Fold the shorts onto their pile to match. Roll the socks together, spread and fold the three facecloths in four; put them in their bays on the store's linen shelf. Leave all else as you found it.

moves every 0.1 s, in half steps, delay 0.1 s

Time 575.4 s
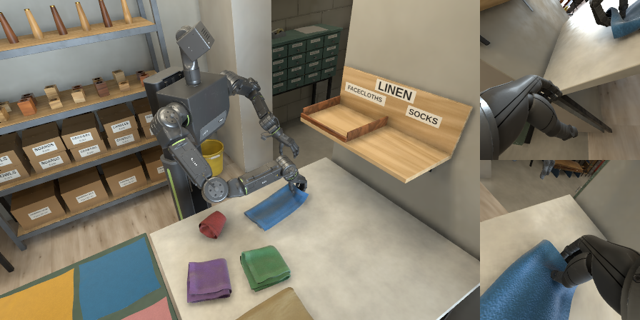C536 R546721487490599493578512561006t513531604i517550605m503550605r489547603l477548592e465675447 L548716551512599493416514552060t513497605i518424606m503425605r489424602l477423591e505657637

Ri500495498l500499500
hold
hold
Ri500495499
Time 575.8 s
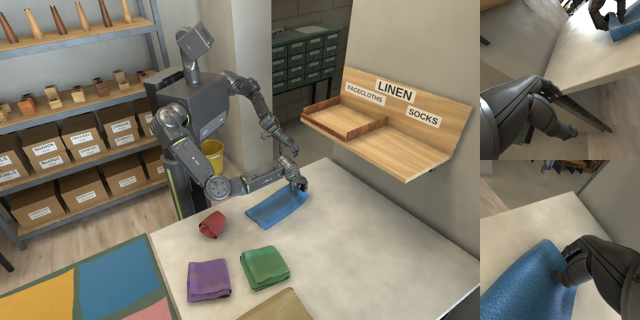C536 R547722488489599491578514561006t513531603i518550605m503549604r489546602l477547592e466675447 L548716551512599493416514552060t513497605i518424606m503425605r489424602l477423591e505657637

R500500500t501507498i500496499m500499500r501500500l500501500
R503498503502500500500t500500499i500501500m500503501r500504500l500506500
R509496506t500494501i500505500m500506501r500508500l500510500
R514494511t500486501i500511500m500512500r500514500l500514500
R517492514t500492501i500505500m500505500r500507500l500507500
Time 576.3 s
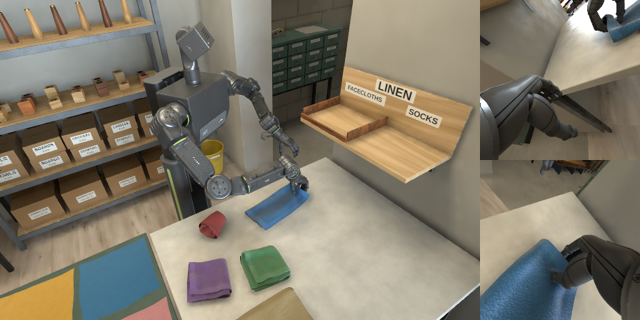C536 R548721489489599492578514561018t513525604i518556605m503555605r489555602l477556592e467674448 L548716551512599493416514552060t513497605i518424606m503425605r489424602l477423591e505657637

R519490514t500490500i500507500m500507500r500508500l500508500
R516488512500502498500t500497500i500502500m500502500r500503500l500503500
R510484508501504496500t500493500i500507500m500507500r500508500l500508500
R503482503503506497500t500492500i500509500m500509500r500509500l501508500
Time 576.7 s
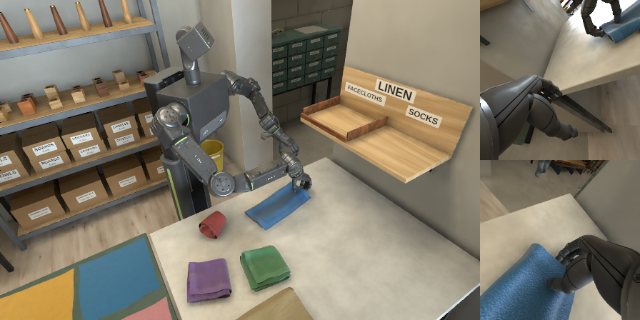C536 R551720491489599492579513560033t513516604i518562605m503562605r489562602l477564592e470673450 L548716551512599493416514552060t513497605i518424606m503425605r489424602l477423591e505657637

R500480500503508497500
R496478499503510495500l500504499
R496476499503512495500t500498500
R496474499503512495500
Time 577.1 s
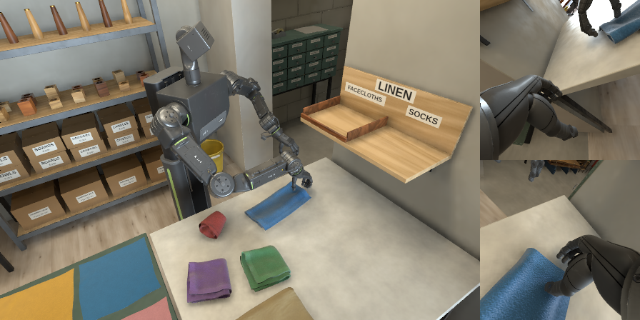C536 R551717491491599494582510556047t513510604i518570605m503569605r489570602l477571592e469674449 L548716551512599493416514552060t513497605i518424606m503425605r489424602l477423591e505657637

R497470497503512495500
R497470497503512495500e495496487
R495474497503510497500e498490483
R496482499e500488484
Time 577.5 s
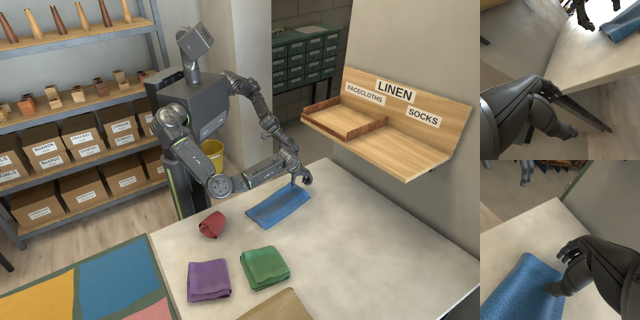C536 R551713491494600496585508551048t513509604i518570605m503570605r489570602l477572591e468674448 L548716551512599493416514552060t513497605i518424606m503425605r489424602l477423591e505657637

R496488499
hold
hold
hold
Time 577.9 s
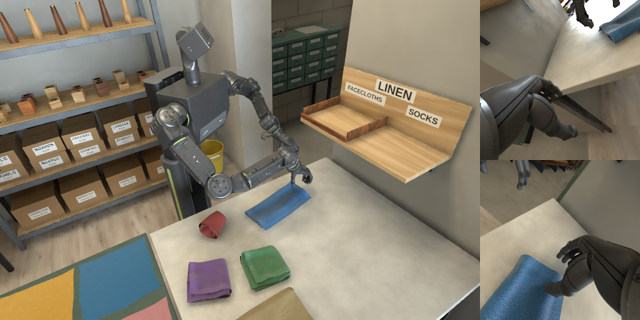C536 R551711491494600497586507550048t513509604i518570605m503570605r489570602l477572591e468672446 L548716551512599493416514552060t513497605i518424606m503425605r489424602l477423591e505657637

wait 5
R484496488500506498500 L497496495t500498500i500501500m500501500r500501500
R470492479501512496500i500499500 L496492489500502500500t500493500i500503500m500502500r500502500l500501500
R452488467501520494500 L496488481500504500500t500499500i499500500m500501500
R441484462502526492500t500501500m500499500l500499500 L495486474500506500500t500495500i500503500m500502500r500502500l500502500
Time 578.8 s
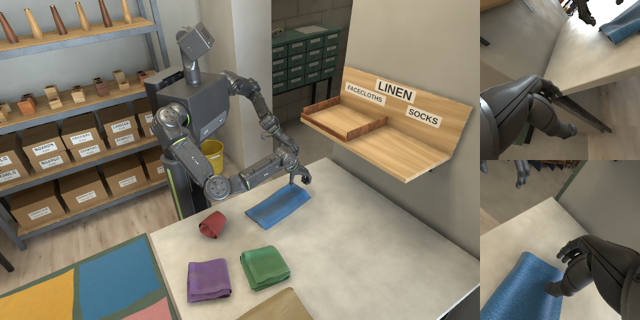C536 R548710488495600497589506545048t513509604i518569605m503570605r489570602l477572591e464674443 L548716550512599493416514552055t513493605i518426606m503426605r490425602l478426592e505658637

R434484457504530493500 L494484470498506500500t500501500i500502500
R432486456504530493500r500499500 L493484466498506500500t500497500i500501500m500501500r500502500l499499499
R431490458503530495500 L492486461500506500500t500501500i500501500m500501500l499498499
R431494458501532494500t500501500 L491488459500508500500t500497500i500501500r500502500l499499499
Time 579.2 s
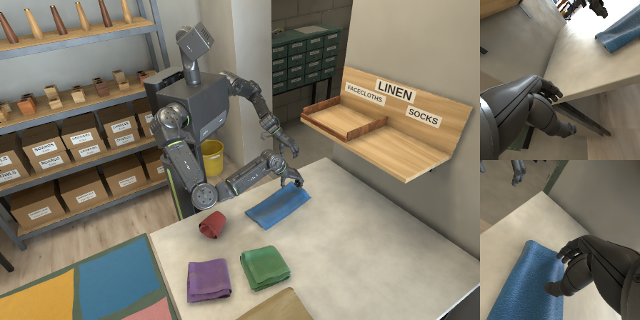C536 R537708481499600500595501530046t513510604i518569605m503569605r489569602l477571591e452677437 L547713545511599492418514555052t513492605i518427606m503427605r490427602l478429593e506661634

R431496460501534494500i500499500 L489488455500510498500t500493500i500504500m500502500
R431498460500536492500r500499500l500499500 L488488450500514500500t500501500i500499500m500501500r500502500l499499499
R433500459500538492500m500499500 L486488444500516500500t500497500i500503500m500503500l499498499
R433502461500538492500m500499500r500499500 L485488439500518500500t500502500r500502500l499497499
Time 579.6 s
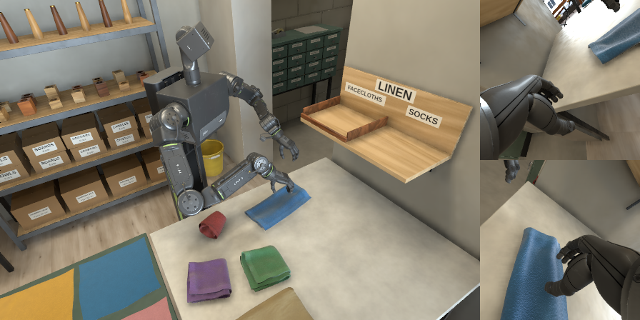C536 R527708475504600500599496511045t513510604i518568605m503569605r489568602l477570591e439679434 L546712537511599492422514560048t513490605i518429606m503429605r490429602l478431593e508667629

R435502461500538492500t500505500i500497500m500499500 L484490435498518500500t500496500i500502500m500501500l499498498
R434504465500538492500t500501500i500499500m500499500r500499500l500499500 L482492433498518500500t500500499i500501500m500502500r500502500l499496498
R435504469500538492500t500504500i500498500m500498500 L482492431500516500500t500497500i500502500l500500499
R436506476500538492500t500499500i499500500m500499500r500499500 L483494429500516500500t500501500m500502500r500502500
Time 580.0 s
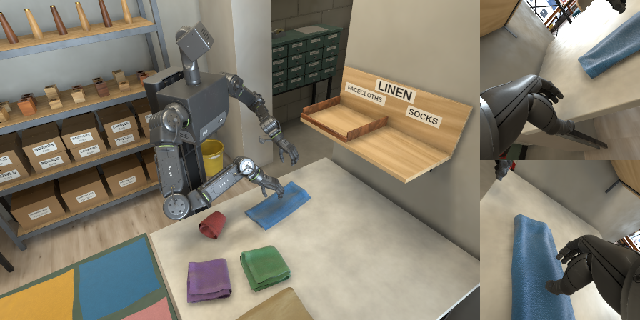C536 R517708469508600499599492490041t513513604i518566605m503567605r489568602l477569591e426681433 L543711526510599491428514568043t513488604i518432606m503432605r490431602l477428592e510674621

R437506480497538493500i499500500 L485496429500516500500l500502500
R438508484497538493500t500499500i500500501e444508512 L487500428498516500500t499500500l500502500
R439512487497538495500i501500500 L491506428498514500500t499500500m500501500
R442516491497538493500t500501500r500499500l500499500e447516527 L492510425498514500500t500499500i500501500r500501500l500501500
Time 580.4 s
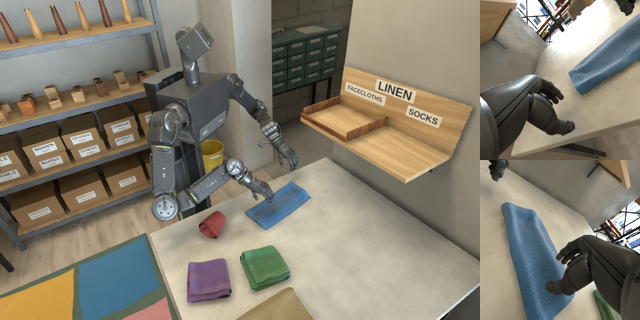C536 R507709466512599496594488469041t513512604i518566606m503567605r489567602l477569591e416682435 L542711515510599490434514574042t512488605i518433606m503433605r490432602l477431592e513681611

R446522492497538495500m500499500e434540569 L492516423500514500500m500501500
R446524492497538495500e428548595 L492520423500514500500r500501500l500501500
R455524492498532498500e437542593 L494518435500512500500i500501500m500501500
R462520494498526498500e452526569 L497514450
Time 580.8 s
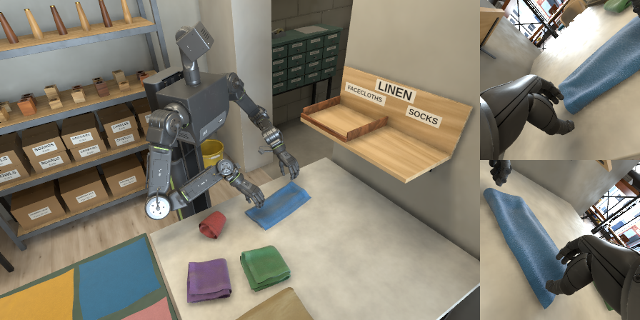C536 R500712464513599493587485453040t513513604i518566605m503566605r489566602l477568591e409687442 L541713504509599489439514578041t512487605i517434606m503433605r490433602l477432592e514685602

Re473514539 L499508469
R488506497498508500500
hold
hold
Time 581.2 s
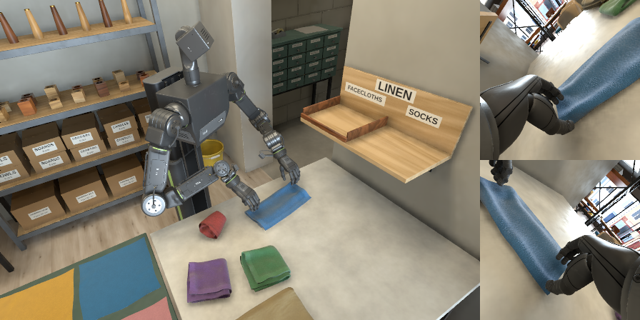C536 R496715463513599491582484445040t513513604i518566605m503566605r489566602l477568591e402690451 L541715498509599489441514579040t513487605i517434606m503434605r490433602l477432592e515687596

hold
hold
L498498502500502500500
R500500502
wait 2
